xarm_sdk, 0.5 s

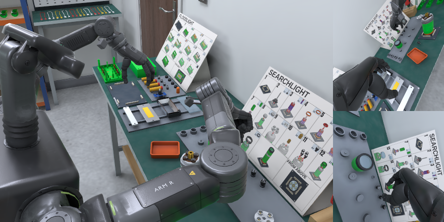R 655 -30 906, 5 -38 -92, 94 33 -9, 13, tips 15 27 125, 15 67 126, 7 43 73, -10 40 66, -22 39 59. L 493 349 1006, 0 0 -100, -76 64 0, 68, tips 15 -5 125, 21 -89 126, 4 -88 125, -12 -89 122, -28 -91 109. Base. Camera 33 -611 1533, 44 72 -53, 85 -52 0
right.set_servo_cartesian([655.1, -29.7, 906.0, -174.5, 21.9, 111.3])
right.set_gripper_position(119)
right.move_thumb(15.1, 26.5, 124.7)
right.move_index(14.8, 67.2, 125.9)
right.move_middle(6.7, 42.8, 73.5)
right.move_ring(-9.8, 39.8, 66.3)
right.move_little(-21.6, 39.2, 59.3)
left.set_servo_cartesian([492.6, 348.5, 1006.2, -179.9, 0.0, -130.1])
left.set_gripper_position(606)
left.move_thumb(15.1, -4.9, 124.6)
left.move_index(21.3, -88.6, 125.6)
left.move_middle(3.6, -88.2, 125.2)
left.move_ring(-12.4, -88.6, 122.0)
left.move_little(-28.0, -90.5, 108.8)
base.move(0.0, 0.0, 0.0)

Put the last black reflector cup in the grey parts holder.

right.set_servo_cartesian([613.1, -0.9, 912.7, -173.2, 0.8, 119.1])
right.move_thumb(14.8, 25.9, 124.6)
right.move_index(14.6, 67.0, 125.8)
right.move_middle(6.6, 43.0, 73.2)
right.move_ring(-9.9, 39.7, 66.3)
right.move_little(-21.4, 39.2, 59.3)
left.set_servo_cartesian([492.8, 348.8, 1006.0, -179.9, 0.0, -130.1])
left.move_thumb(15.2, -4.8, 124.5)
left.move_index(21.2, -89.3, 125.5)
left.move_middle(3.6, -88.3, 125.2)
left.move_ring(-12.3, -88.7, 122.0)
left.move_little(-27.9, -90.6, 109.0)
base.move(-0.2, -0.1, 0.0)
